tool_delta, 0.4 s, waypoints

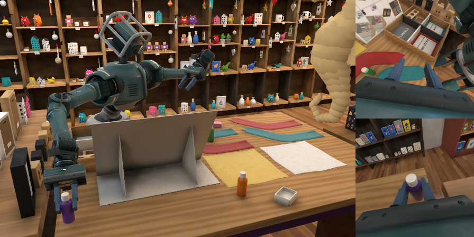R -305 480 648, 28 47 -84, -95 1 -31, 31. L 31 322 1405, -59 66 -47, -62 0 78, 50. Base. Camera 560, 0 33 94, 100 1 0

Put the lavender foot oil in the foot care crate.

R525502435500500500494 L500500500 B500500500
